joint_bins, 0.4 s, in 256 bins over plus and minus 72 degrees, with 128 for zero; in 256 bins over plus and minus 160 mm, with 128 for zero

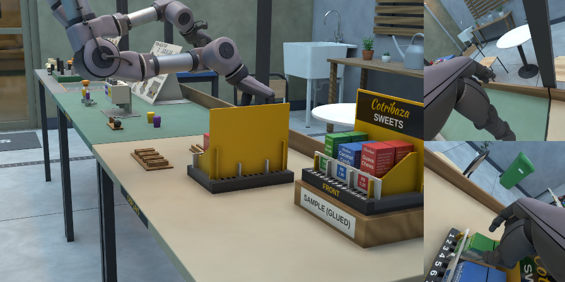R joints 7 13 86 -5 -58 23, 524 -413 143, 1 -9 -100, 94 -34 4, 22, tips 15 21 125, 23 72 126, 5 43 73, -11 40 65, -27 37 58. L joints 32 -13 74 147 64 -139, 687 99 252, 23 -4 -97, -83 -54 -17, 96, tips 15 12 123, 26 -105 124, 5 -106 125, -16 -106 122, -40 -102 103. Torso joints 652. Base. Camera -365 -1534 460, 53 81 -25, 84 -55 1

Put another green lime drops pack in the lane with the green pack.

130 131 147 132 108 126 59 128 128 128 128 128 128 128 128 129 128 128 128 128 128 128 128 128 128 128 128 128 255 128 128 128 128 128 128 128 128 128 128 128 128 128 128 128 128 128 128 128
